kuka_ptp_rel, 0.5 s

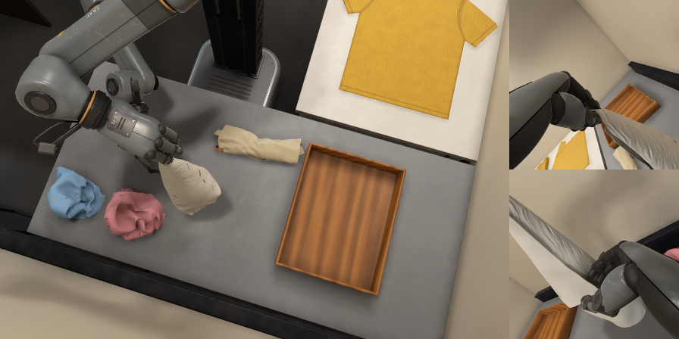R joints 16 22 -48 90 -20 -9 129, 577 85 247, 16 95 -26, 99 -17 -1, 31, tips 17 23 124, 26 71 125, 6 71 125, -15 71 121. L joints 122 28 -118 81 104 -109 136, 606 134 475, -8 32 -94, -15 -94 -31, 0, tips 17 -46 123, 24 -55 126, 6 -45 123, -13 -47 121. Torso joints 819. Base. Camera 721 349 1165, -19 -6 -98, -30 95 0

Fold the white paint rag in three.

R: PTP_REL {A1 0.37, A2 -2.40, A3 0.16, A4 -2.00, A5 -0.45, A6 0.02, A7 -0.88}
R: GRIP(31.4)
L: GRIP(0.2)
